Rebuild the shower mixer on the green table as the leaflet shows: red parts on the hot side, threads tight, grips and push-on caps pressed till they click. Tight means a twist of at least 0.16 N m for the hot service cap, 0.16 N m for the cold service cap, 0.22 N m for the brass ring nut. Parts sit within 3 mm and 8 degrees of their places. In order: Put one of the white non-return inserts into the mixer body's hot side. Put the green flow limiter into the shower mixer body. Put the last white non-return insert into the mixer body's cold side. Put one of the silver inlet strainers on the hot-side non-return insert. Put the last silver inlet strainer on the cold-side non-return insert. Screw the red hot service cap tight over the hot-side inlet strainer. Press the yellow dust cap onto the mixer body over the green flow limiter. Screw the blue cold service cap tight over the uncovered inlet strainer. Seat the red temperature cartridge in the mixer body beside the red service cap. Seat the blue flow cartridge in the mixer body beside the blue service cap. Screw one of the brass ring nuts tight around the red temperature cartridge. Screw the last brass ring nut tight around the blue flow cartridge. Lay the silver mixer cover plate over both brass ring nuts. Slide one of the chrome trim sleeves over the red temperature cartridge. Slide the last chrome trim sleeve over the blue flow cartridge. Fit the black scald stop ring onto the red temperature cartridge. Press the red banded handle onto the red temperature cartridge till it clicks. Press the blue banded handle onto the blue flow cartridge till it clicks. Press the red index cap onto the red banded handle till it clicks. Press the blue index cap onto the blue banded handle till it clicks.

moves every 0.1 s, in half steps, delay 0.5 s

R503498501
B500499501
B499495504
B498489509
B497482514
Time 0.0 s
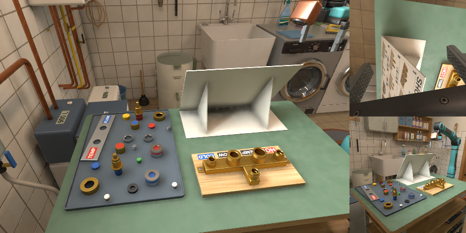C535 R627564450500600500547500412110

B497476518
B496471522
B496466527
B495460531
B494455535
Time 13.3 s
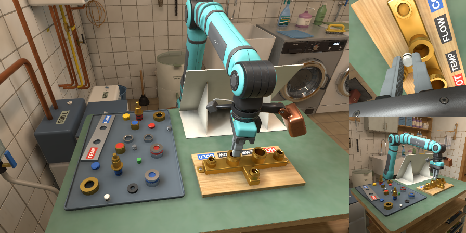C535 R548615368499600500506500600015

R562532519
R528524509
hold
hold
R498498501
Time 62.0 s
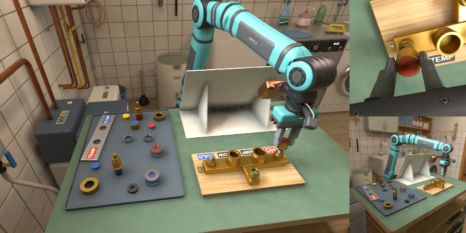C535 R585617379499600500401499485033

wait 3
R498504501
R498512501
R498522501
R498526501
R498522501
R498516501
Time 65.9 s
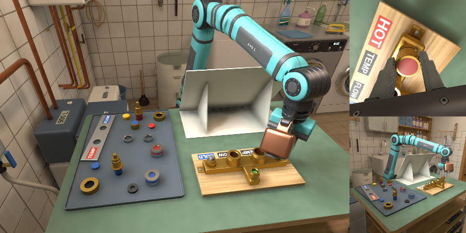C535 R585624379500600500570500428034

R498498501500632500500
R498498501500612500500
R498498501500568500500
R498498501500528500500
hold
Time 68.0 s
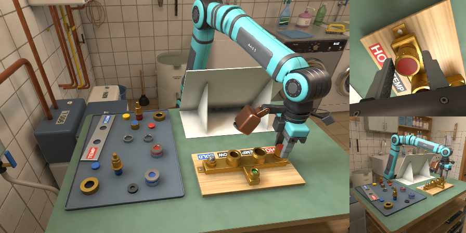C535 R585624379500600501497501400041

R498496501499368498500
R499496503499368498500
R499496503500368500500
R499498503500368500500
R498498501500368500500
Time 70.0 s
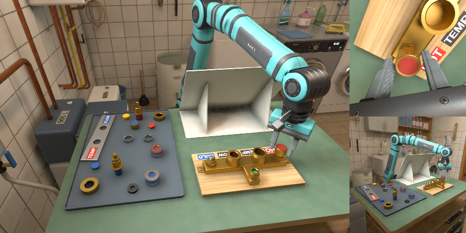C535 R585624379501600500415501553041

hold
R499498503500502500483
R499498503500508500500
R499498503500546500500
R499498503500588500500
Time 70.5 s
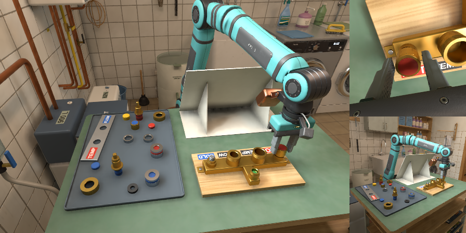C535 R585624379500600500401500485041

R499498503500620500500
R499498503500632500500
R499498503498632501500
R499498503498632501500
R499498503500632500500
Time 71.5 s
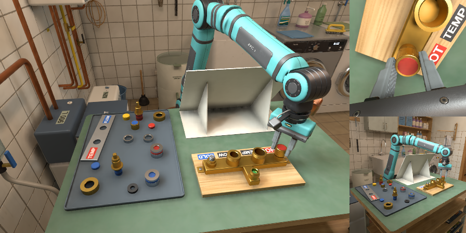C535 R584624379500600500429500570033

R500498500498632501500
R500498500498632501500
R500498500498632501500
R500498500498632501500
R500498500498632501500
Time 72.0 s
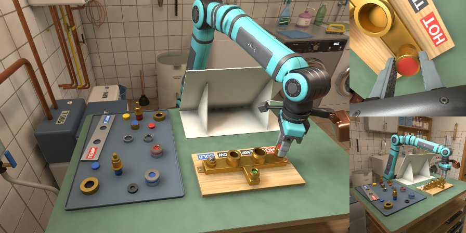C535 R584624379500600500523500597033

R498498501498632501500
R498498501498634501500
R498498501498634501500
R498498501499632503500
R498498501501632502500
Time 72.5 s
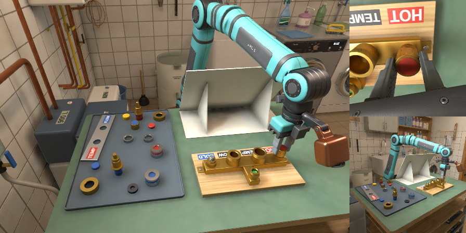C535 R584624379500600501598500522033

R498498501500632500500
R498498501500632500500
R498498501500632500500
R498498501500632500500
R497498502500632500500
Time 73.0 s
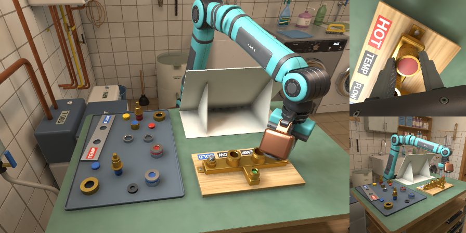C535 R585624379501600500576500435033

R497498502500632500500
R497498502500612500500
R497498502500570500500
hold
hold
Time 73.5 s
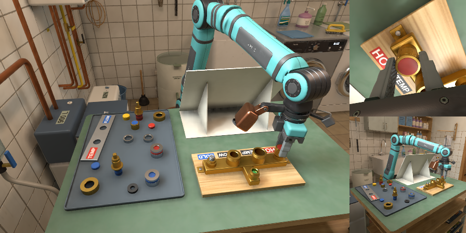C535 R585625379500600500475500403033

hold
R498498504500500500510
R498498504500500500508
hold
hold
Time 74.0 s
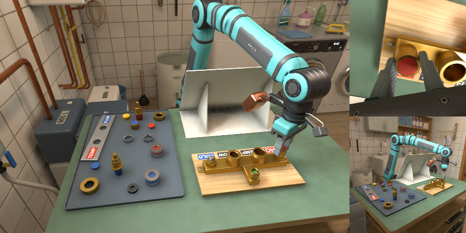C535 R585625379500600500418500443033

R500498500500494500500
R500498500500458500500
R498498501500414500500
R498496501500382500500
R497496502500370500500
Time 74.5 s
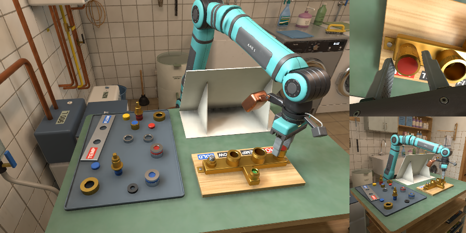C535 R584625379500600500417500444041

R499496503500368500500
R499498503500366500500
R499498503500368500500
R498498501500368500500
R498496501500368500500
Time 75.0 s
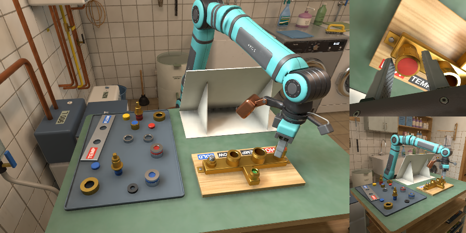C535 R584625379500600500447500415041

R498496501499368498500
R499498503499368498500
R498498504499368498500
R497498502499368498500
R498496501499368498500
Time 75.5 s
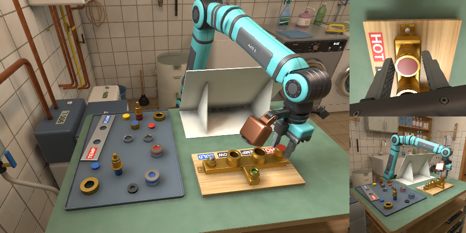C535 R585625379500600501535501406041

R498496501499368498500
R498496501499368498500
R498498501500368500500
R498498501500368500500
R499498503500366500500
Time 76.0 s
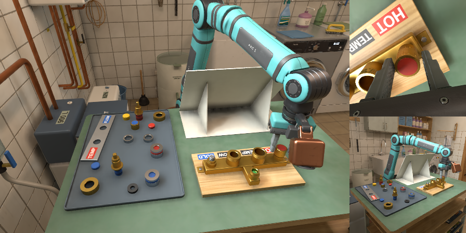C535 R585625379500600501598501481041

R499496503502366499500
R498496501502368499500
R498498501502368499500
R498498501500368500500
R498498501500368500500
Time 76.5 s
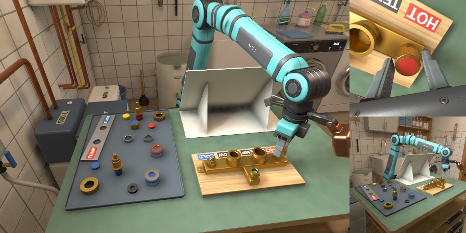C535 R585625379499600500560500580041

R498496501500368500500
R498498501502368499500
R498498501502368499500
R498498501501368502500
R498498501501384502500
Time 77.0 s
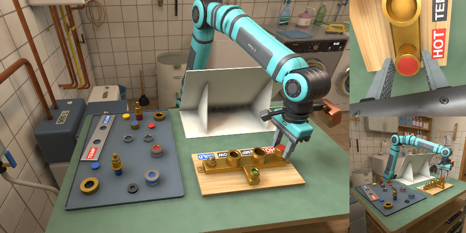C535 R585625379500600500463500593041

R499496503500426500500
R499496503500468500500
hold
hold
R498498501500502500483
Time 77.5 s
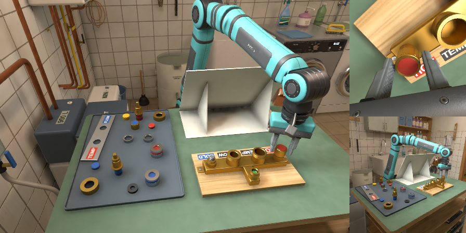C535 R585625379501600500401501517041

R498498501500508500500
R498498501500546500500
R498498501500588500500
R499498503500622500500
R499498503500632500500
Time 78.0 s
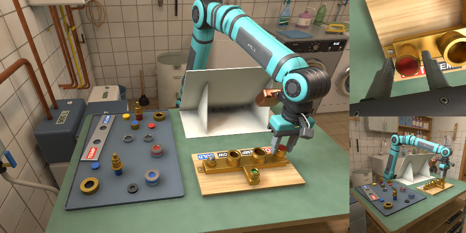C535 R585625379500600500401500484041

R499498503500634500500
R499498503500632500500
R498498501500632500500
R498498501500632500500
R498498501500632500500
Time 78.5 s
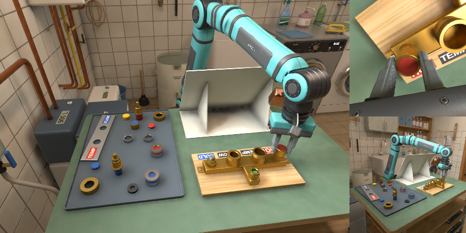C535 R585625379500600500404500527033

R498498501500632500500
R499498503500632500500
R499498503500632500500
R498498501500632500500
R498498501500632500500
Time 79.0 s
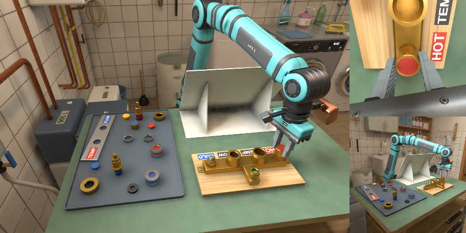C535 R584625379500600500463500593033

R498498501500634500500
R498498501500634500500
R498498501500632500500
R498498501500632500500
R498498501500632500500
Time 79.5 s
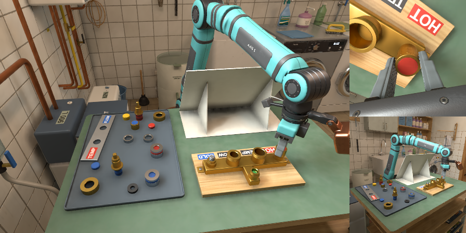C535 R584625379500600500567500574033

R498498501500632500500
R498498501500632500500
R498498501500632500500
R498498501500632500500
R498498501500632500500
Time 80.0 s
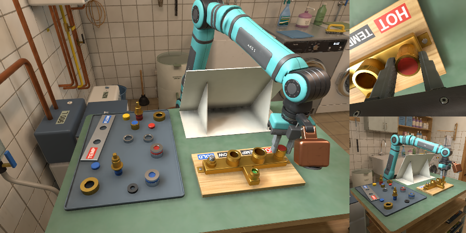C535 R585625379500600500598500481033

R498498501500634500500
R498498501500634500500
R498498501500632500500
R498498501500632500500
R498498501500612500500
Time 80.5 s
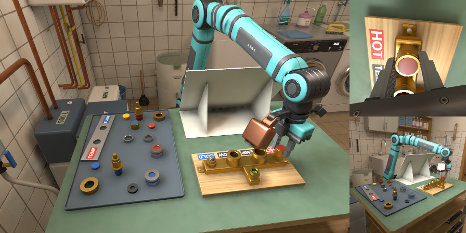C535 R585625379500600500545500411033

R498498501500570500500
hold
hold
hold
R498498501500500500510
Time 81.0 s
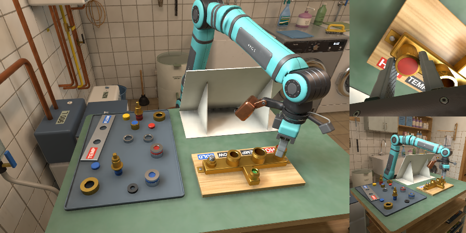C535 R585625379500600500439500421033

R498498501500492500508
R499498503500454500500
R499496503500412500500
R499496503500380500500
R498496501500368500500
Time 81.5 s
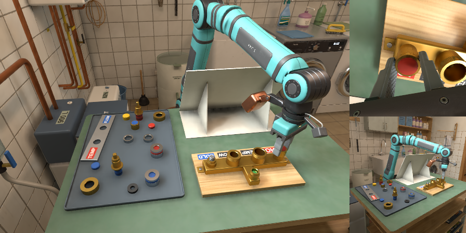C535 R585625379500600500418500443033

R497498502500366500500
R497498502500366500500
R499498503500368500500
R499498503497368499500
R499498503497368499500
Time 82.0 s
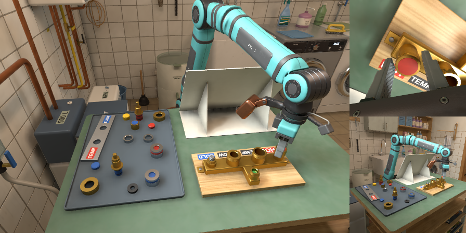C535 R585625379500600500440500420041

R497496502499368498500
R498496501500368500500
R498496501500368500500
R499498503499368498500
R499498503499368498500
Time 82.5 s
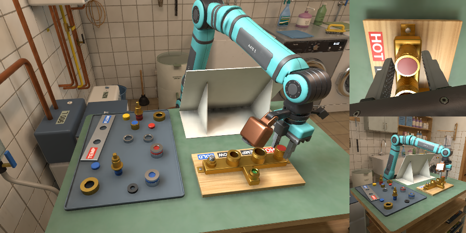C535 R585625379500600501547501411041

R498498501499368498500
R498496501500368500500
R498496501500368500500
R498496501500368500500
R498498501502368499500
